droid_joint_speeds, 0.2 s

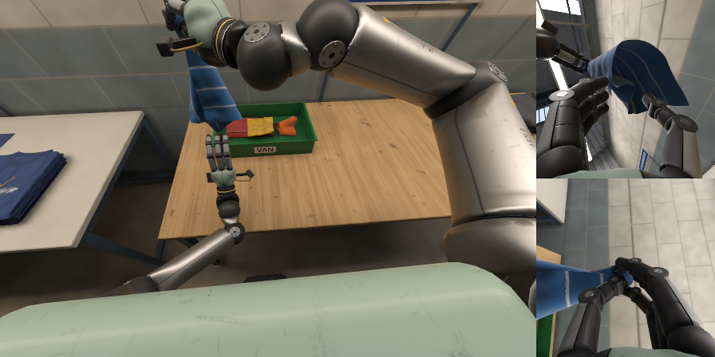R joints 93 27 -69 122 -36 -52 112, 579 117 550, 79 62 0, -1 1 100, 0, tips 0 -1 144, 23 -5 144, 0 12 150, -23 -5 144. L joints 12 17 -59 94 70 33 14, 549 106 275, 66 2 75, 75 6 -66, 49, tips 0 34 145, 23 -33 147, 0 -32 147, -23 -33 147. Torso joints 742. Base. Head -5 55. Camera 126 -7 657, 57 -5 -82, -9 -100 0

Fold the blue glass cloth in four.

[0.00, -0.02, 0.00, 0.00, -0.04, -0.04, 0.03, 1.00, 0.000, 0.000, 0.000, 0.000, 0.000, 0.000, 0.000, 0.000, 0.000, 0.000, 0.000, 0.000, 0.00, -0.04, 0.00, 0.00, 0.01, -0.02, -0.01, 0.61, 0.000, 0.000, 0.000, 0.000, 0.000, 0.000, 0.000, 0.000, 0.000, 0.000, 0.000, 0.000, 0.000, 0.000, 0.000, 0.00, 0.00, 0.00]
